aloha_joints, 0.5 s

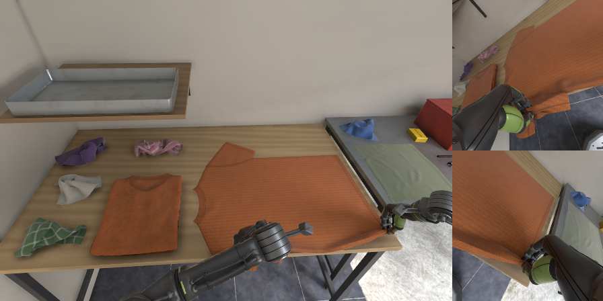R joints 83 57 -66 115 -107 94 -126, 453 -237 55, -22 0 -98, 98 0 -22, 0, tips 17 44 122, 23 59 126, 4 59 126, -12 52 122, -28 54 109. L joints 103 64 -77 133 83 -101 83, 370 236 102, -15 -5 -99, -95 -27 16, 0, tips 17 -46 121, 22 -61 126, 4 -55 124, -12 -54 122, -28 -56 109. Torso joints 238. Base. Camera 43 349 777, 76 -6 -65, -6 -100 1
[1.793, 1.114, -1.340, 2.323, 1.448, -1.766, 1.441, 0.00, 0.017, -0.046, 0.121, 0.022, -0.061, 0.126, 0.004, -0.055, 0.124, -0.012, -0.054, 0.122, -0.028, -0.056, 0.109, 1.443, 1.000, -1.161, 2.007, -1.863, 1.633, -2.202, 0.00, 0.017, 0.044, 0.122, 0.023, 0.059, 0.126, 0.004, 0.059, 0.126, -0.012, 0.052, 0.122, -0.028, 0.054, 0.109, 0.238, 0.000, 0.000, 0.000]

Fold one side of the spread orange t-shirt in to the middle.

[1.846, 1.012, -1.348, 2.012, 1.495, -1.736, 1.122, 0.00, 0.018, -0.066, 0.111, 0.020, -0.043, 0.118, 0.005, -0.051, 0.122, -0.012, -0.054, 0.122, -0.028, -0.056, 0.109, 1.489, 0.902, -1.169, 1.807, -1.787, 1.713, -2.299, 0.00, 0.019, 0.067, 0.111, 0.020, 0.041, 0.119, 0.004, 0.049, 0.121, -0.012, 0.052, 0.122, -0.028, 0.054, 0.109, 0.236, 0.000, 0.000, 0.000]
